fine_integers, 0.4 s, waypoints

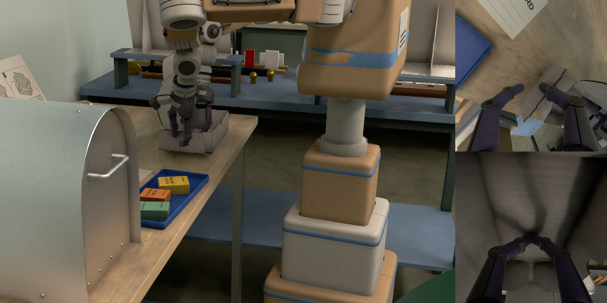R 437 -12 19, -3 28 -96, -99 -16 -1, 0, tips 0 -5 145, 0 5 146. L 399 190 76, 24 -29 -93, 73 -58 36, 24, tips 0 22 146, 0 -19 146. Base. Camera -248 1589 580, 32 -89 -33, -94 -35 2
43688,-1196,1877,-22340,18998,3091,0,0,-549,14531,0,489,14604,39863,19042,7644,25043,11847,1309,2396,0,2150,14648,0,-1906,14640,0,0,0

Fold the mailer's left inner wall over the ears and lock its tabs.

42983,-1501,481,-22446,19045,3164,0,0,1943,12934,0,-3212,11908,39902,17877,7877,26255,8300,2757,2348,0,2072,14667,0,-1856,14649,19,3,3
